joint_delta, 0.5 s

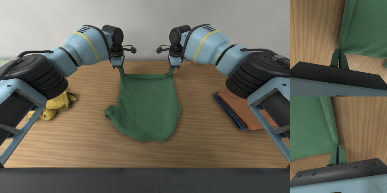R joints 122 11 -90 42 89 -88 -59, 693 -153 848, 3 0 -100, 100 0 3, 4. L joints 120 10 -85 43 85 -90 -58, 690 141 849, 3 -1 -100, -100 0 -3, 4. Torso joints 332. Base. Head 0 52. Camera 214 0 1225, 62 0 -79, 0 -100 0

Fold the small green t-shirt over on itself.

R478456501405489522450496 L483455500401489527447496 E501500
